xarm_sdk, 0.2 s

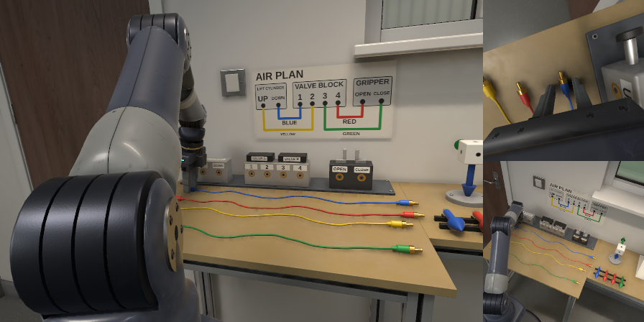R 645 247 19, 5 18 -98, 100 -2 5, 33. Camera -122 -190 318, 91 31 -25, 31 -95 -6
arm.set_servo_cartesian([644.8, 247.4, 19.1, 177.1, -10.3, 89.2])
arm.set_gripper_position(256)

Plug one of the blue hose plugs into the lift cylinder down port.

arm.set_servo_cartesian([645.3, 247.3, 15.0, 177.0, -10.3, 89.2])
